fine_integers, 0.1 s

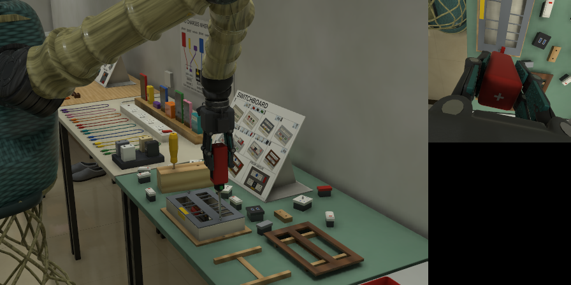R 517 -326 229, 1 0 -100, 93 -36 1, 42. Base. Camera -431 -1473 789, 60 73 -32, 77 -64 -2
51722,-32591,22935,25852,17756,41,4156,0,0,0

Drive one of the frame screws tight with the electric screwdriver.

51835,-32637,22707,25856,17746,160,3079,-2,2,2
